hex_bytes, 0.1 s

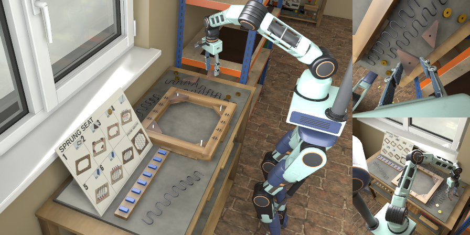R 241 938 1680, 12 99 11, -59 -1 81, 56. Base. Camera 1070, 3 60 80, 100 -5 0

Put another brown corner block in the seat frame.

8E574F7D47AF80A66EA92800800800
